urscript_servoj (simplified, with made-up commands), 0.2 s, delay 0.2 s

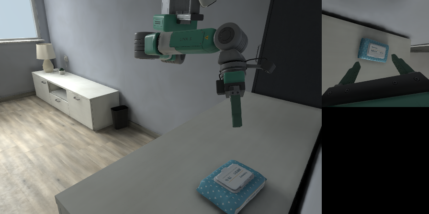R joints 47 101 -84 76 78 -77 -20, 688 -115 1016, 49 -13 -86, 66 -60 46, 90. Torso joints 12. Base. Camera 1076 -478 1260, -86 33 -39, 35 94 3
servoj([0.8123, 1.7562, -1.4714, 1.3227, 1.3542, -1.3355, -0.3405])
rq_move(46)
set_torso([0.012])
set_base([0.000, 0.000, 0.0000])

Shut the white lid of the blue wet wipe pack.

halt
